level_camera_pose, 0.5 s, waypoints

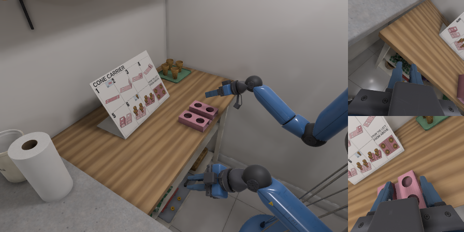R 196 609 920, -73 53 43, 64 32 70, 63. L 63 631 406, -73 60 32, 11 -35 93, 20. Base. Camera 1591, 0 64 77, 100 0 0
R549652480427553543564532570063 L516658351427560532511465593020 B500500500

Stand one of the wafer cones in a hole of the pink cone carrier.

R541651496436568536548499588063 B501498500
